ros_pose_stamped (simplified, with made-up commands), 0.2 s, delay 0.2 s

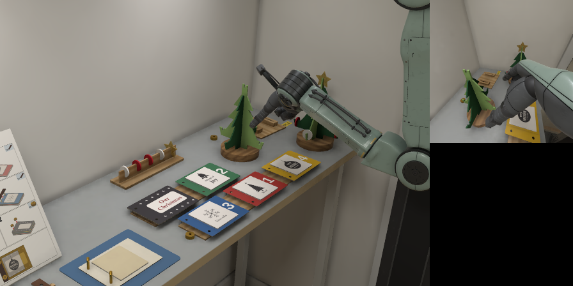R 171 -406 156, 23 -57 -79, -89 -46 6, 77, tips 20 -8 149, 22 123 149, 7 53 99, -13 48 79. Camera 979 1017 862, -37 -82 -44, -92 39 5
pose: {position: {x: 0.1708, y: -0.4057, z: 0.1558}, orientation: {x: 0.813, y: -0.484, z: 0.259, w: 0.194}}
gripper: {position: 0.0765}
thumb: {thumb_x: 0.0199, thumb_y: -0.0080, thumb_z: 0.1489}
index: {index_x: 0.0216, index_y: 0.1225, index_z: 0.1494}
middle: {middle_x: 0.0074, middle_y: 0.0528, middle_z: 0.0990}
ring: {ring_x: -0.0134, ring_y: 0.0483, ring_z: 0.0794}

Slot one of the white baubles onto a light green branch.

pose: {position: {x: 0.1758, y: -0.4047, z: 0.1547}, orientation: {x: 0.813, y: -0.487, z: 0.256, w: 0.191}}
gripper: {position: 0.0762}
thumb: {thumb_x: 0.0195, thumb_y: -0.0057, thumb_z: 0.1486}
index: {index_x: 0.0198, index_y: 0.1223, index_z: 0.1490}
middle: {middle_x: 0.0075, middle_y: 0.0523, middle_z: 0.0899}
ring: {ring_x: -0.0134, ring_y: 0.0481, ring_z: 0.0793}
